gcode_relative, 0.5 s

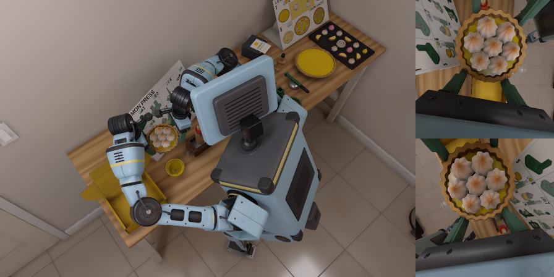R 418 37 312, 13 17 -98, 80 -60 0, 75. L 494 138 312, -20 -23 -95, -80 60 2, 75. Base. Camera 9 579 1451, 21 -44 -87, -91 -42 -1

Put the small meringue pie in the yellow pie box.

T1 G91 G1 X0.0 Y0.0 Z0.0 A0.0 B0.0 C0.0 S75.0
T2 G91 G1 X0.0 Y0.0 Z0.0 A0.0 B0.0 C0.0 S75.0
M100 (base) 0.5 17.1 3.0
